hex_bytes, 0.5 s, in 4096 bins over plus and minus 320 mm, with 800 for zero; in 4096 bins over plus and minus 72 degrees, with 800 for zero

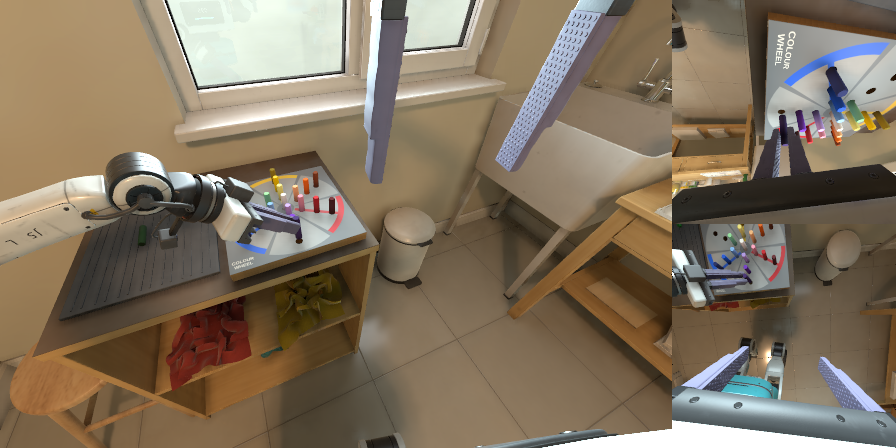R 105 125 210, 0 100 0, 99 0 15, 128. L -95 364 360, 56 71 43, -61 0 79, 13. Base. Camera 449, 0 71 70, 100 0 0

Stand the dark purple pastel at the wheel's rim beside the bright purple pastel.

8008008008008008000008227FD817800800800ECD800800800
